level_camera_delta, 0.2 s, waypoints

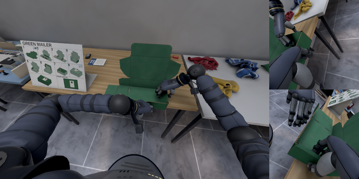R 181 481 362, -1 100 -1, -99 0 16, 29, tips 15 27 124, 21 69 125, 4 72 125, -13 68 121, -28 70 110. L 45 487 228, 0 100 -1, -85 0 -52, 96, tips 15 12 123, 21 -106 124, 4 -106 125, -12 -107 121, -28 -104 103. Base. Head 8 49. Camera 1301, 0 75 66, 100 0 0

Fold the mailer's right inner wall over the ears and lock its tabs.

R507500510500500500478t501508499i500493500m500495500r500498500l500494500 L500500500500500500499t500500500i500500500m500500501r500500500l500499500 E499500
